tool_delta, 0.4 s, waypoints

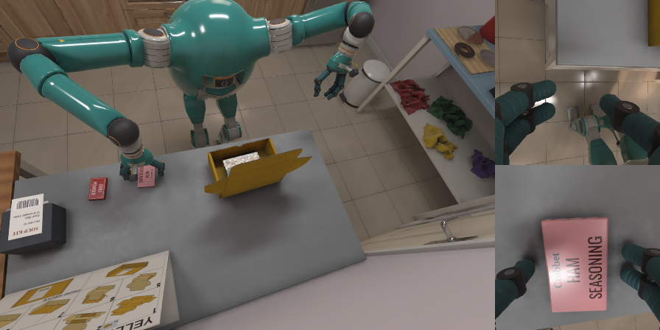R -235 781 295, 1 99 -10, -99 -1 -14, 79, tips 0 -48 146, 12 48 147, -12 47 146. L 383 631 599, -15 92 -37, -94 -25 -23, 40, tips 0 29 145, 12 -27 146, -12 -28 146. Base. Camera 798, 14 90 41, 99 -15 0

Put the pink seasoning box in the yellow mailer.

R500500501500500500476t500512499i500487500m500488500 L500500500500500500499t500501501i500500500m500500500 B500500500
